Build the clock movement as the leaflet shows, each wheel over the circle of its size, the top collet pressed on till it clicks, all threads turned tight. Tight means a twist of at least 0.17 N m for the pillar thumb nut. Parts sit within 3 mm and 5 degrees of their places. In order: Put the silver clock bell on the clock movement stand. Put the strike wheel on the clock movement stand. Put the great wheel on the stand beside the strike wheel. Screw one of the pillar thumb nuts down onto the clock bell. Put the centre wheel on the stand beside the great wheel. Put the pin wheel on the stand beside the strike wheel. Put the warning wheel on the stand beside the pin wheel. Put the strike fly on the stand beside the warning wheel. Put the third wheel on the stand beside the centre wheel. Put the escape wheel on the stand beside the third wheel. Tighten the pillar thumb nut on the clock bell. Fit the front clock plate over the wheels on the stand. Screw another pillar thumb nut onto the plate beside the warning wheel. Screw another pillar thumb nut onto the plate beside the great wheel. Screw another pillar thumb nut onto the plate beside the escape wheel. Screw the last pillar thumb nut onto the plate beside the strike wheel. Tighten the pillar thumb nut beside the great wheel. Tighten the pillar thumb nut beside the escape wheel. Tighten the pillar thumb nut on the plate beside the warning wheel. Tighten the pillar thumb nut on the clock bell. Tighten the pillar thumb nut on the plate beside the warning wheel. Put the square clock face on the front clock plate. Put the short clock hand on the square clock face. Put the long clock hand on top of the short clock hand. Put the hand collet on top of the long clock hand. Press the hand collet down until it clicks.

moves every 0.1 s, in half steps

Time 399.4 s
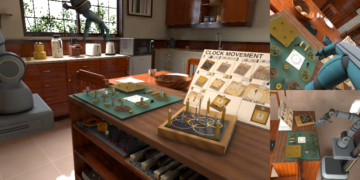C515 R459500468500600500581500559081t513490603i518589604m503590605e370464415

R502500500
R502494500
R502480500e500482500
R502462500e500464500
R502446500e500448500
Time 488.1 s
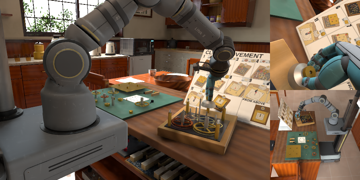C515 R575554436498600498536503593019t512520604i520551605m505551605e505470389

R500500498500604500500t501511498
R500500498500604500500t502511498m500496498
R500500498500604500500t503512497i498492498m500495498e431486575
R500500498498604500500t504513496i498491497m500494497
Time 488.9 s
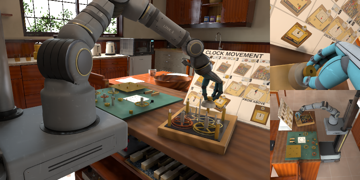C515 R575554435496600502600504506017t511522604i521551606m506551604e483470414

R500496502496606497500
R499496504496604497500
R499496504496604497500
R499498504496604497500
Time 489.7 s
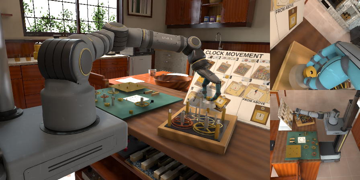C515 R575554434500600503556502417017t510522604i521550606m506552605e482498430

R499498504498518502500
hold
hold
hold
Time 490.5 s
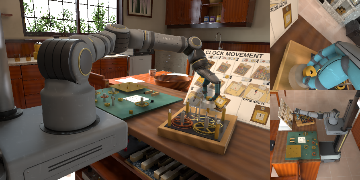C515 R575554434501600503551502414017t513521604i520551606m505551605e484500430

Rt506513497i498490497
Rt502506499i500496499m500498499
Rt499500500i501500500m500501500
Rt499499500i500501500
Rt500498500i500502500m500502500
Rt501498500i500502500m500502500
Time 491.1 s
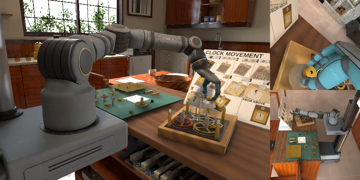C515 R575554434501600503551502414021t512519604i520553606m505553605e484500429

Rt501496500i500505500m500505500
Ri500508499m500509500
Rt500499500
Rm500504500
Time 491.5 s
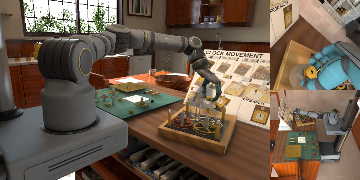C515 R575554435500600503551502414031t512516604i520560605m505561605e484500429

hold
hold
R502490500500494502500
R502480502500486502500
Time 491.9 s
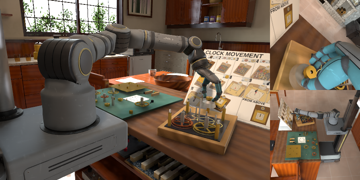C515 R575553435500600503553502415032t512517604i520561605m505561605e484500429

R502474502500462502500
R502478502500434500500
R502486500500402500500
R502492500500378500500
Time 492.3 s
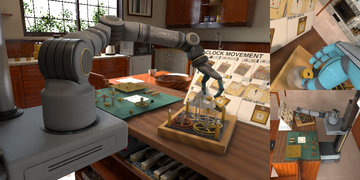C515 R575550435498600503580503440032t512517604i520561605m505561605e479493430

R500498498500364500500
R498502498500358500500
R498504498500354500500
R500500500500354498500
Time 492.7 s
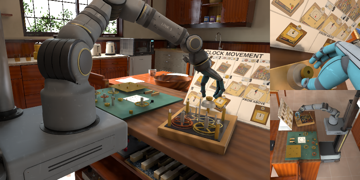C515 R574552435494600500599506512032t512517604i520561605m505561605e480472417

R501492504505354495500e603428331
R505484505509356493500e598470352
R505482505511356494500e593506390
R506486503510354497500
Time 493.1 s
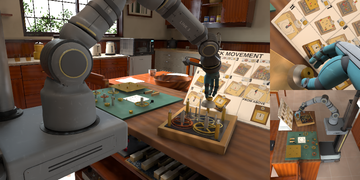C515 R574551435496600498570504572032t512517604i520561605m505561605e496464394

R504492501508354499500
R502496498506354501500
R501504494504366503500
R501510494502386502500
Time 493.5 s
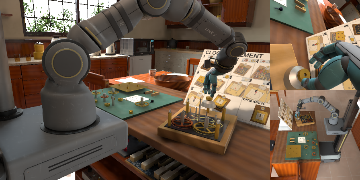C515 R575550436498600499490501599032t512517604i520561605m505561605e510475389

R499520494500418502500
R499524496500450500500
R498522498500474500500
hold
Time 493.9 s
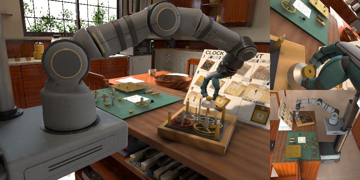C515 R575553435498600498461501592032t512517604i520561605m505561605e516487389

hold
hold
hold
R500498498502500498500t500503500i500498500m500498500
R498498498503500496500t500506500i500495500m500495500
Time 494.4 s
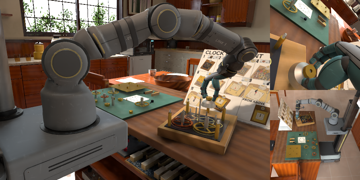C515 R575554435498600499460500592030t513518604i520561605m505560605e517488389

hold
Rt500505500i500496500m500495500
Rt500499500i500495500m500495500
Rm500495500
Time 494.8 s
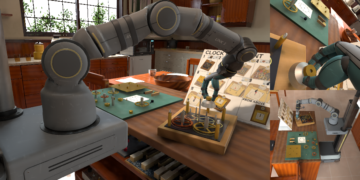C515 R574554435500600500460500592021t512521605i520555605m505554605e516487389

Ri500495500m500495500
Ri500495500m500495500
Rt501508499i499497499m500498499
Rt502521494i498492497m500493496
Rt504531488i497487495m499487493
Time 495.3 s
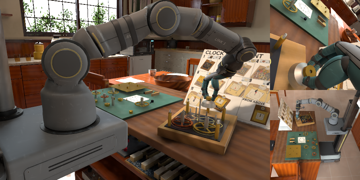C515 R574554435500600500460500592019t512521604i520552605m505552605e516487389

Rt504532486i498485493m499486492
R500498500500506498500t505531486i498483493m499484492
R500498500500514498500
R500498500500524500500
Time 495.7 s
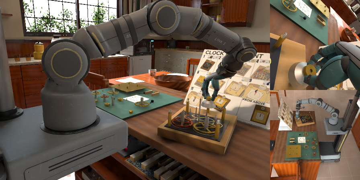C515 R575554435500600500463500593015t511524604i522552605m503550604e516485389

R500498500500532500500m501486493
R498498500500538500500
R498498500500542500500
R496498499500544500500
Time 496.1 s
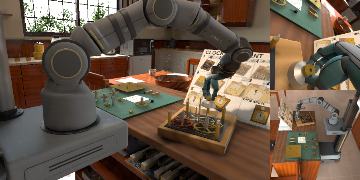C515 R575554435500600500481500598013t509525603i523552605m505549604e513480388

R496498499500544500500t508529487i494483493
R496498499500544500500
R496498499500544500500
R496498499500544500500
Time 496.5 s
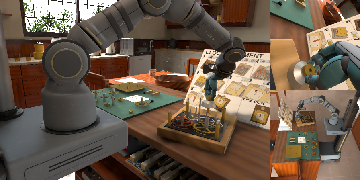C515 R575554435500600500505500600013t510525604i520553605m505549604e509474387

R496498501500544500500
R496498501500544500500t508530486i497481492m499488494
R496498501500544500500
R496498501500544500500e470476512
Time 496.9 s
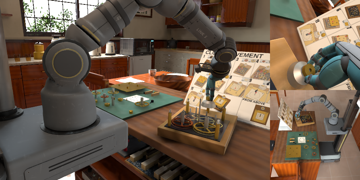C515 R575554435500600500525500597013t510525604i521552605m505549604e505469388

R496498501500544500500
R495498503500544500500
R495498503500544500500
R495498503500544500500t509530486
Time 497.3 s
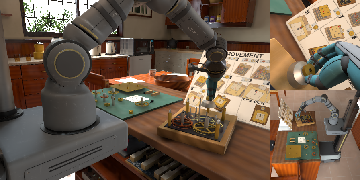C515 R575554435500600500550500586013t510525603i522552605m505549604e501466389

R495498503500544500500
R497498504502544500500
R497498504502544500500t510530486i494481491
R497498506500544500500
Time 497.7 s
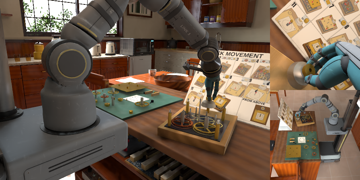C515 R575554434500600500569500572013t511525604i520553605m505548604e497464392

R497498506500544502500
R495498507500544502500i503481493m500492496
R495498509500544500500
R497498510500538500500t504531486i503481493m500494497
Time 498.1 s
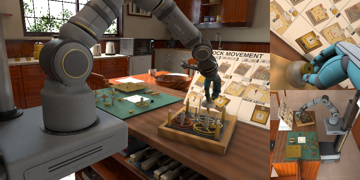C515 R575554433500600500585500553012t514525604i518554605m505545603e493464398

R494498511500530500500i498479491
R494498511500522500500
R496500512500516500500
R496500512500514500500
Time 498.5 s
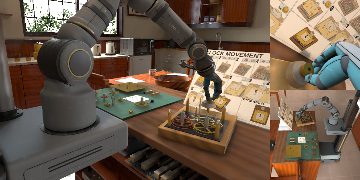C515 R575554433500600500592500540010t511526603i513552605m504545603e489464403

R496500512500514500500
R496500512500514500500
R496500512502514500500
R496498512502514500500
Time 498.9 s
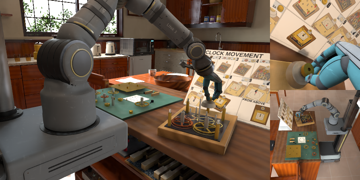C515 R575554434500600500594500533010t510526603i514552605m504545603e487465406

R496498512502514500500m500496498
R498500512500514502500
R498500512500514502500
R498500512500520500500
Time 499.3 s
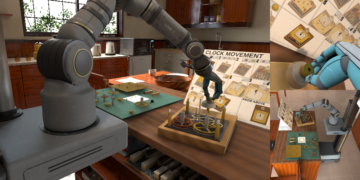C515 R575554434500600500597500525010t509526603i514552605m504545603e485467410

R499500510500528500500
R499498510500532500500
R499498510500528500500
R499498510500522500500
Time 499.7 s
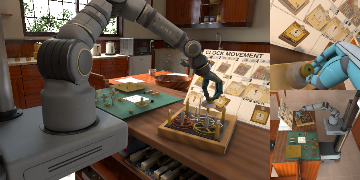C515 R575554434500600500599500512010t508527603i514552605m504546603e481471416

R499498510500516500500
R501498510500514500500t510528487i503479491m501495499
R501498510500514500500
R501498510502518500500
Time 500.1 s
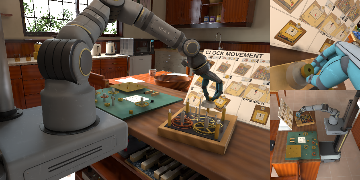C515 R575554434500600500600500502010t507527603i515552605m505546604e479474420

R500498512502522500500
R498498512500520500500
Rt512528487i501480491m500494497
R498498512500506500500
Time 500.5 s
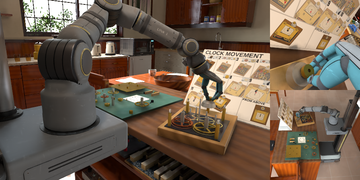C515 R575554434500600500600500492009t506527603i516551605m505546604e477478423

Ri500481492
Rt510528487i495484494m499490494
Rt510526488i492484494m499490495
R500500502500500500500
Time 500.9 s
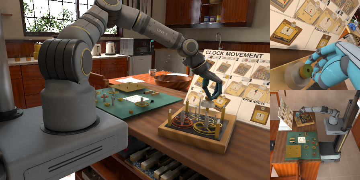C515 R575554434500600500600500490000t504538600i524550605m505542602e476478423

Ri493482493
Ri493483493m499487492
Rt511517492m499485492
Rt510517491i492486494
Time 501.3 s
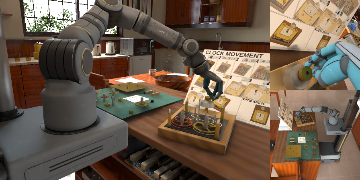C515 R576554434500600500599500490000t507543598i524544604m506546605e477478423

hold
Rt509515492
Rt507503498i498497498m499493495
Rt505483504i501511501m500508499
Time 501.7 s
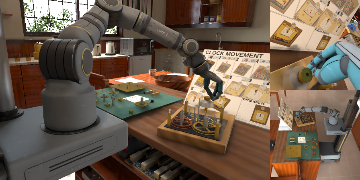C515 R576554434500600500599500490000t508543599i519543604m506547606e477478423

Rt505472505i502519501m500516500
Rt504470505i502519501m500515501
Rt503467505i500512500m499511501
Rt503467504m499504500
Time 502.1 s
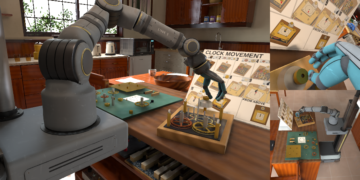C515 R576554433500600500599500489016t512533600i521562605m506562606e477478423

Rt504466504
Rt504466503m500499499
Rt504466502
Rt505466501
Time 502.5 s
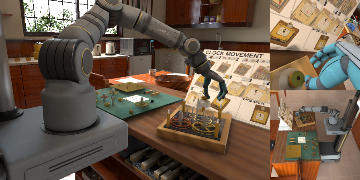C515 R576553433501600500599499489028t512522602i520563605m505563605e477478423

Rt505468500
Rt506476498
R500500500t500507501
Rt497520501
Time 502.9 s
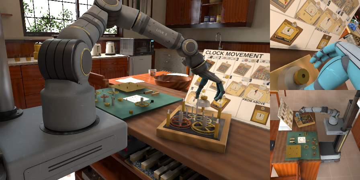C515 R575554434500600500599500490057t516493603i520563605m505562605e476478423

Rt496522501
Rt498515500
Rt499510500
Rt500510500
R504490501t501510499
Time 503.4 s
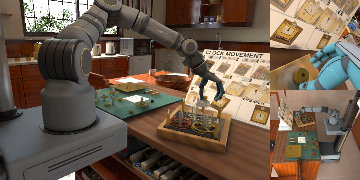C515 R574554434500600500599500490040t512510605i520563605m505562605e476478423

R503474505t501511499
R503456507t502512499
R503446507t503512499
R501450504
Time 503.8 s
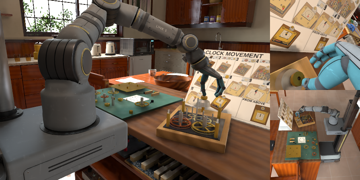C515 R575549435500600500600500490030t512520604i520563605m505562605e475477423

Rt501498500
Rt500495500
Rt499494500
hold
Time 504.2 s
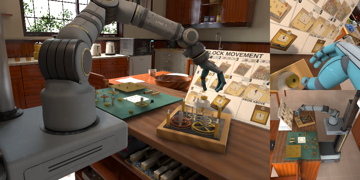C515 R575545435500600500599500490032t513518604i520563605m505562605e474475422

hold
Rt500497500i500502500m500503500
Rt500492500i500507500m500508500
Rt500486500i500513500m500513500
Rt500483500i500517500m500517500
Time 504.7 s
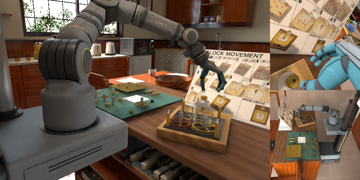C515 R575545435500600500599500490047t513510604i520569605m505569605e474475422

Rt500481500i500518500m500518500
Rt500485499m500515500
Ri500507499
Ri500503499
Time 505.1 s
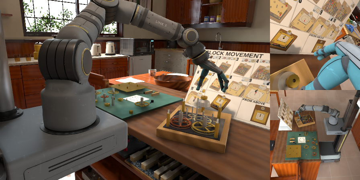C515 R575545435500600500599500490081t513491604i520588605m506588606e474475422

hold
hold
R502498498500486500500t500509501i500495500m500495500
R502500498500468500500t500515501i500489500m500489500
R500502498502442502500t500515501i500489500m500489500
